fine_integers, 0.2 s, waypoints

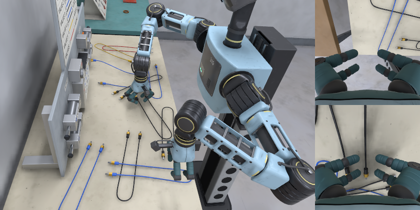R 360 -156 16, 0 0 -100, 95 31 0, 28, tips 19 -22 109, 19 23 110, -19 23 110, -19 -22 109. L 295 368 190, 0 0 -100, 0 -100 0, 36, tips 19 26 111, 19 -26 110, -19 -26 110, -19 26 110. Base. Camera 486 816 842, -17 -74 -65, -99 13 11
35984,-15613,1588,-18372,-25439,-4,2844,1857,-2210,10930,1857,2254,10957,-1857,2251,10952,-1857,-2232,10932,29548,36776,19012,-31405,-17,-17,3559,1857,2621,11063,1857,-2559,10986,-1857,-2559,10986,-1857,2557,10984,0,0,0

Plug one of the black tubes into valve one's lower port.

35859,-15635,-582,-18324,-25496,-77,1856,1857,-1686,10927,1857,1778,10885,-1857,1777,10880,-1857,-1763,10898,29545,36812,18997,-31429,-6,25,3571,1857,2607,11009,1857,-2615,10997,-1857,-2615,10996,-1857,2617,10993,26,-4,4
